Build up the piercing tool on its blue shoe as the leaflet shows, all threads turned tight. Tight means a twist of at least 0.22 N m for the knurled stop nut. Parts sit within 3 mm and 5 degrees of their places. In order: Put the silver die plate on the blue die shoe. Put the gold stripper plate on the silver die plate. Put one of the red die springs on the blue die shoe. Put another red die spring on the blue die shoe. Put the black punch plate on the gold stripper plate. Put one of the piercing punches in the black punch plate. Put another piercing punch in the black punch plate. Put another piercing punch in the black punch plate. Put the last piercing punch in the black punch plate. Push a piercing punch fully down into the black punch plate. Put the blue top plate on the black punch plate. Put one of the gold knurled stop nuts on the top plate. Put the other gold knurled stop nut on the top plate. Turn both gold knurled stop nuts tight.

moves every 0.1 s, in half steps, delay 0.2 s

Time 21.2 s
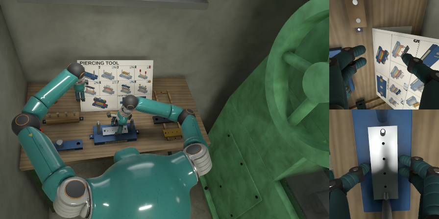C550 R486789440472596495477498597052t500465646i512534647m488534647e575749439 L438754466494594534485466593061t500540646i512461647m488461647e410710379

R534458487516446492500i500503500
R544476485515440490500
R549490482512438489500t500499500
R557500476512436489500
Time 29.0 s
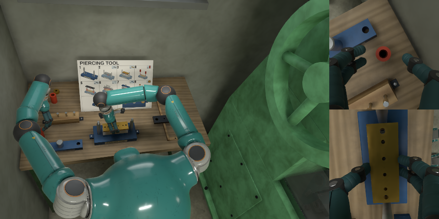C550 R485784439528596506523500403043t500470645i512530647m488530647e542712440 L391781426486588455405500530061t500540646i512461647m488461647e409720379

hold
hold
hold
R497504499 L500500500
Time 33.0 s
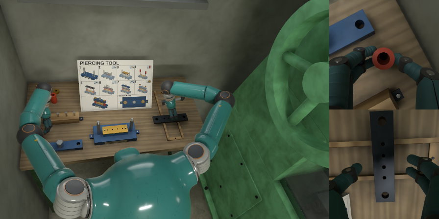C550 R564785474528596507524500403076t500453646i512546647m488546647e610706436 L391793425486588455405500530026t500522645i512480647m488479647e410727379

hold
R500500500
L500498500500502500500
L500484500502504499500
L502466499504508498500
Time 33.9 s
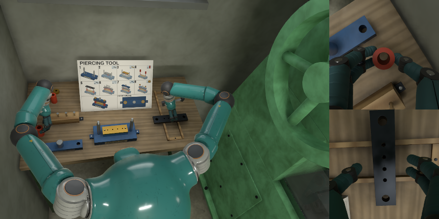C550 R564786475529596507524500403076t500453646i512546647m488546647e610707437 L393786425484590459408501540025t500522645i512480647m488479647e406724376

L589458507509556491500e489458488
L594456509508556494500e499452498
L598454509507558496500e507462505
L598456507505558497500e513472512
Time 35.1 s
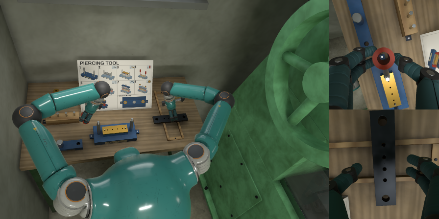C550 R564786475529596507524500403076t500453646i512546647m488546647e610707436 L451756431462592507513497599025t500522645i512480647m488479647e414698380

L544500503501538511500
L523520502499524507500
L509520500499512503500
hold
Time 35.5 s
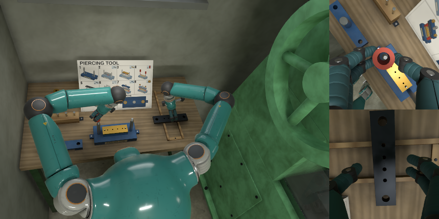C550 R564786474529596507524500403076t500453646i512546647m488546647e610707436 L464753432458589520543500590025t500522645i512480647m488479647e423691384

hold
hold
L499512503499500498500
L498522505497500495500
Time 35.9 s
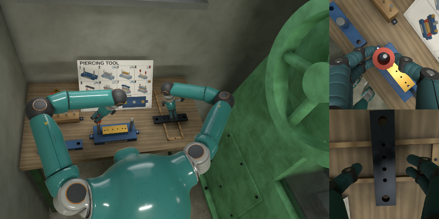C550 R564787475529596507524500403076t500453646i512546647m488546647e610707436 L464755432458588521546500589025t500522645i512480647m488479647e424692385

L500530504
L499530503
L500530500
L500532500
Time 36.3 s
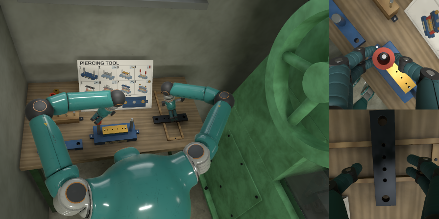C550 R564787475529596507524500403076t500453646i512546647m488546647e610707436 L464760433461590520546500589025t500522645i512480647m488479647e423695386

L500540500
L500550500
L498560501
L498566501
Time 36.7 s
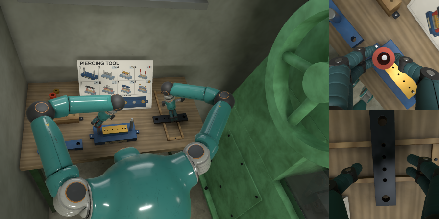C550 R564787475529596507524500403076t500453646i512546647m488546647e610707436 L464768433461590520546500589025t500522645i512480647m488479647e423699387

L498560501
L498552501
L498540501
L498528501
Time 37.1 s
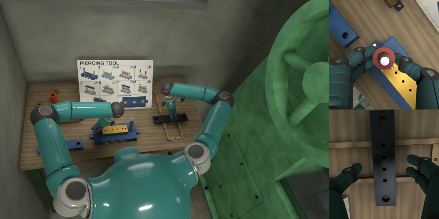C550 R564787475529596507524500403076t500453646i512546647m488546647e610707436 L464781433461590520546501589025t500522645i512481647m488479646e424707389

L498514501
hold
hold
R487492496502496504500 Lt500490497i500507498m500508498
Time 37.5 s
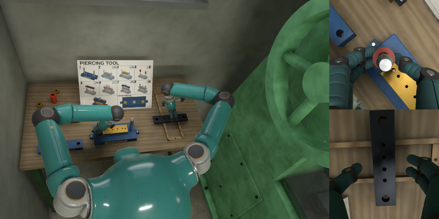C550 R564787475529596507524500403076t500453646i512546647m488546647e610707436 L464786433461590520546500589025t500522645i512481647m488479646e424711389

R472480489501492506500 Lt500496499i500502499m500503499
R453466481503488510500 L498498501t500501500i500499500m500499500
R438456475503484514500 L498496501t500502500i500498500m500498500
R427450470504480516500 L500482500t500503500i500497500m500497500
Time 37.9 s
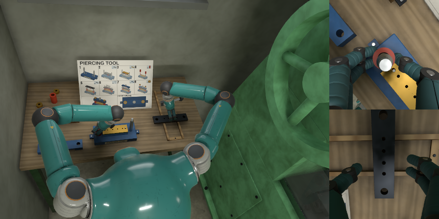C550 R560784473525596509528501404076t500453646i512546647m488546647e610706436 L464786433461590520546500589027t500523646i512480647m488479647e424711389

R424446469504478516500e487474502 L500462500t500504500i500496500m500496500
R423446467506478517500 L500442500505494493500t500512500i500487500m500488500
R423446467506480517500 L498426501510488484500t500514500i500484500m500485500e473456478
R421444468506480517500 L491410513515482477500
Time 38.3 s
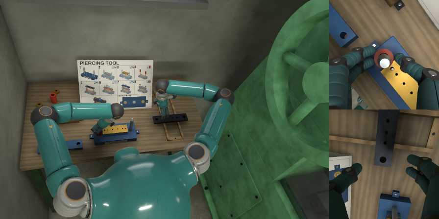C550 R544773467512598515541509409076t500453646i512546647m488546647e608702437 L464780434461590521546500589034t500527646i512476647m488475647e424708389

R422444470508478516500 L483406529517476471500
R424448469507478514500 L472416550516472465500
R424448469507478514500 L463430568517472462500
R429454471510478515500e473480505 L461446573515472463500
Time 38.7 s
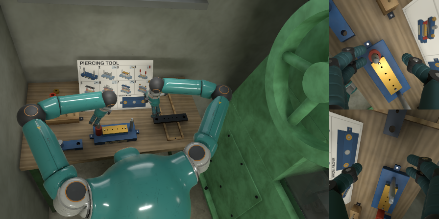C550 R527760460497598522554520418076t500453646i512546647m488546647e603697438 L462761438475593526530482594061t500540646i512462647m488462647e416699382

R438464475510480515500e479482502 L463462568512474467500
R461492484508486512500 L474492547510482475500
R480516492506490508500 L488516524505488484500
R494520496 L496518511503494492500
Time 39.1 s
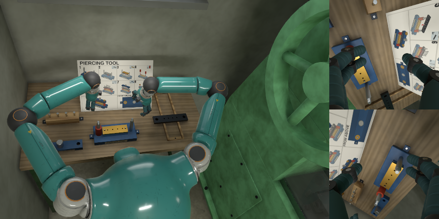C550 R512751454483595527563531429076t500453646i512546647m488546647e597694439 L454751453493594532504468595062t500540646i512462647m488461647e410699378

L500506504
hold
hold
B500499500
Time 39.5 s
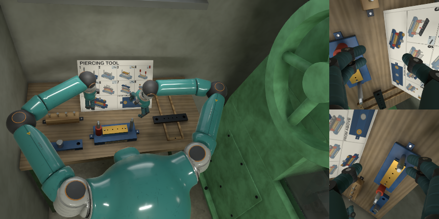C550 R510754453480594528564534431076t500453646i512546647m488546647e596695439 L453754455497594534499466594062t500540646i512462647m488461647e409702377

B502495500
B505488500
B508479500
B510473500
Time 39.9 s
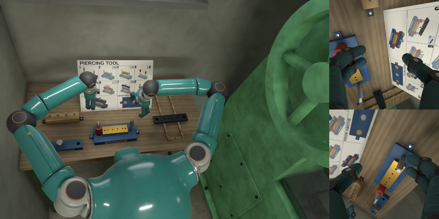C550 R511754454481594529564534431076t500453646i512546647m488546647e597695440 L454754455497594534499466594062t500540646i512462647m488461647e409702377

B511470500
B510472500
B509475500
B507481500
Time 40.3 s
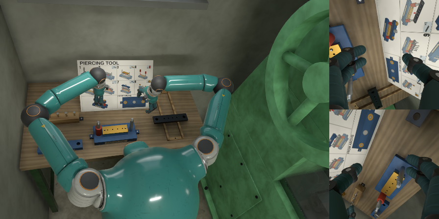C550 R521754463480594528564534431076t500453646i512546647m488546647e605695448 L464754465497594534499466594062t500540646i512462647m488461647e418702385

B504490501
hold
hold
hold
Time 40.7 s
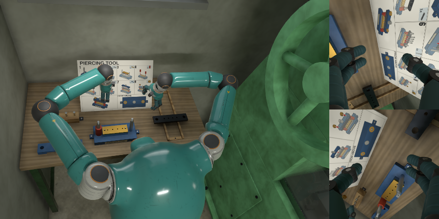C550 R526754468480594528564534431076t500453646i512546647m488546647e612695454 L469754470497594534499466594062t500540646i512462647m488461647e424702391

hold
R504502503
hold
hold
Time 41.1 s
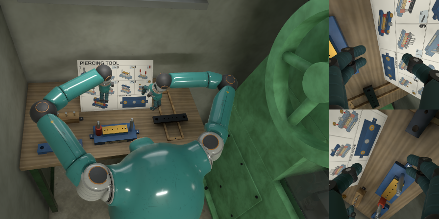C550 R525754468480594528564534431076t500453646i512546647m488546647e611695454 L468754469497594534499466594062t500540646i512462647m488461647e424702391

hold
R515510504498506496500 L490502503502484495500
R532522506494512492500 L480506505501466488500
R552538510489518488500 L470508506501452484500
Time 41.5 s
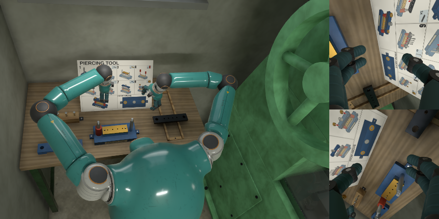C550 R526754468481594528564534431076t500453646i512546647m488546647e612695454 L468754469497594534498466594062t500540646i512462647m488461647e424702391

R570548514487526482500 L463508507504442480500
R581556515487530479500 L462508508504438480500
R584558516488532477500 L460508509503438479500
R586560515488532477500 L462510508504438478500
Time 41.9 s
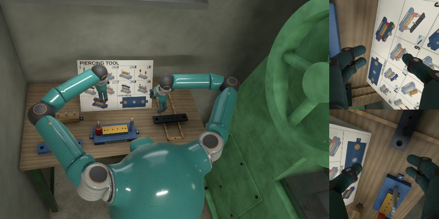C550 R539763470495597522555521419076t500453646i512546647m488546647e615698453 L461756471496594535459467585062t500540646i512462647m488461647e422704389

R581560515490532476500 L461510506505438479500
R573556515493530477500e503516501 L461508506505438479500e490504489
R557552511494526479500e494514505 L462510508504438478500e491504491
R537546506495520482500 L462510508504438478500e492508493
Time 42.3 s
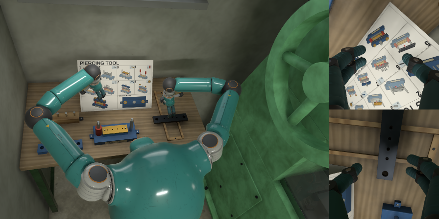C550 R557777473516598513536506407076t500453646i512546647m488546647e619702453 L453758472494593536420474555062t500540646i512462647m488461647e419707387

R517540503498512487500 L462510508504438478500e492512493
R504522503 L460506509506438477500e491508491
L460508509506438477500
L462510508506438477500
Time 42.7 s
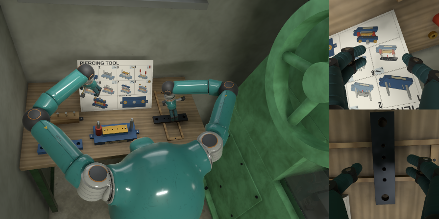C550 R565786474529596507524500403076t500453646i512546647m488546647e617706454 L444760474493593536401488511062t500540646i512462647m488461647e418709385

L462508508507438479500
L462510508507440479500
L462510508506438477500
L461508506508438476500
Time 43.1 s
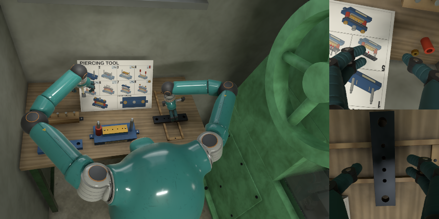C550 R564786474529596507524500403076t500453646i512546647m488546647e617707454 L436762476491592538406505465062t500540646i512462647m488461647e416711384

L462510505508438476500
L462508508508440476500
L462510510508440476500e499504498
L462510508508438476500
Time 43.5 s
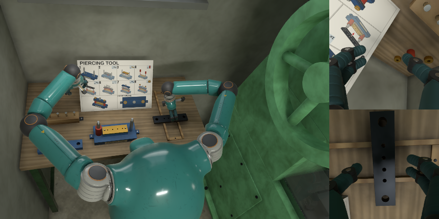C550 R564786474528596507524500403076t500453646i512546647m488546647e617707454 L427764477490592539435523428062t500540646i512462647m488461647e415714383

L462508508508440476500
L462510508508440476500
L462508508510440475500
L462508508510438475500
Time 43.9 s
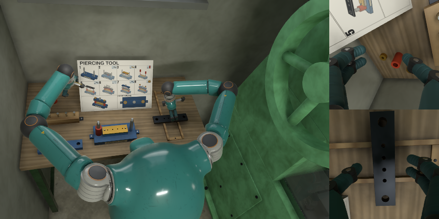C550 R564786474528596507524500403076t500453646i512546647m488546647e617707454 L419766479489591539478536409062t500540646i512462647m488461647e415716383

L461510506510438475500
L462508508510440475500
L461510506510440475500
L462510508510440475500
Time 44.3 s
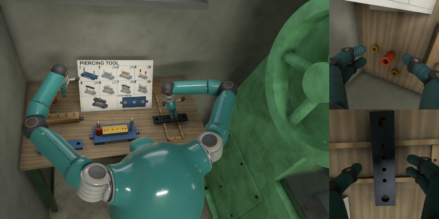C550 R564786474528596507524500403076t500453646i512546647m488546647e617707454 L410768481487591541527543414062t500540646i512462647m488461647e415718383

L462510508510440475500e505504506
L466508508512440474500e505502506
L471506505512440474500
L478506505512438474500
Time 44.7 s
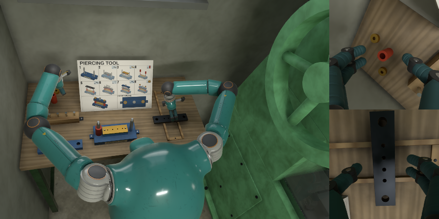C550 R564786474528596507524500403076t500453646i512546647m488546647e617707454 L402770483486590541569539439062t500540646i512462647m488461647e416721384

L482510505512440474500
L478520505512438474500
L469530505512436471500
L473538505512438471500
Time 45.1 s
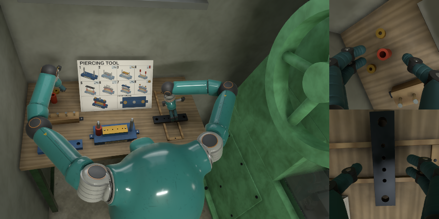C550 R564786474528596507524500403076t500453646i512546647m488546647e617706454 L397771484484589542595526481062t500540646i512462647m488461647e417722385

L484540504513442473500
L492534502510452479500
L496524502508464485500
L500512500504480491500
